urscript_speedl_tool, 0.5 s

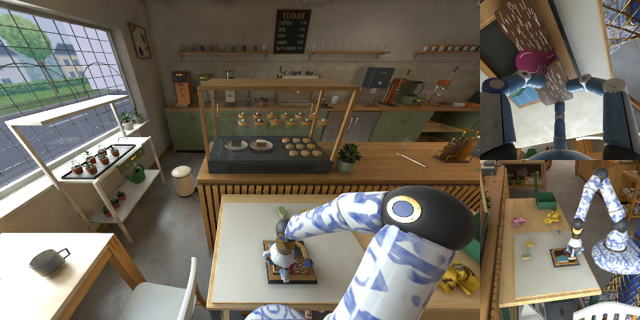R 162 711 326, 4 100 3, -82 5 -58, 41, tips 0 -33 134, 17 9 131, -29 16 140. Base. Camera 1581, 0 52 85, 100 0 0

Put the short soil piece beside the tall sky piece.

speedl(in_tool([-0.001, 0.000, 0.020, 0.02, -0.03, -0.01]), a=5)
rq_move(208)
set_thumb([0.000, 0.002, -0.002])
set_index([0.000, 0.000, 0.000])
set_middle([-0.003, 0.000, 0.001])
set_base([0.000, 0.000, 0.000])
